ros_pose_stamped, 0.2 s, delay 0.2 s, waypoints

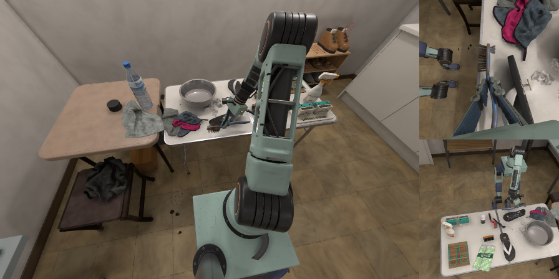R 515 -50 71, -5 36 -93, 95 29 6, 9. Base. Camera -10 124 729, 55 -9 -83, -16 -99 0
pose: {position: {x: 0.5148, y: -0.0502, z: 0.0714}, orientation: {x: -0.579, y: -0.794, z: -0.134, w: 0.128}}
gripper: {position: 0.0088}
base: {forward: 0.0000, left: 0.0000, turn_left: 0.000}

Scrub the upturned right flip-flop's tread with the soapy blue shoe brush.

pose: {position: {x: 0.5186, y: -0.0658, z: 0.1166}, orientation: {x: -0.580, y: -0.793, z: -0.134, w: 0.130}}
gripper: {position: 0.0004}
base: {forward: -0.0002, left: 0.0004, turn_left: 0.000}
